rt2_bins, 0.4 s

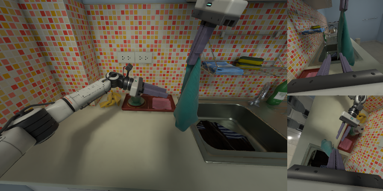R 554 -151 366, 21 13 -97, 94 25 24, 2. L 611 -77 194, 2 -96 -26, -100 -2 1, 36. Base. Head 3 31. Camera 160 4 453, 85 4 -52, 5 -100 0

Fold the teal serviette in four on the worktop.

0 128 128 128 128 128 128 249 128 128 128 128 128 128 183 128 128 128 128 128
